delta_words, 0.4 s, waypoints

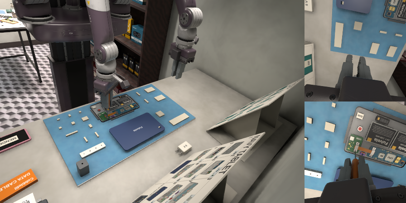R -118 484 590, 1 100 0, 36 0 93, 16. L 155 362 683, 0 100 0, -64 0 77, 14. Base. Camera 578, 9 60 79, 99 -14 0

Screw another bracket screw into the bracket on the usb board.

R left 3 up 23 near 24 tipnear 1 ccw 23 close 7 L right 0 B500500500
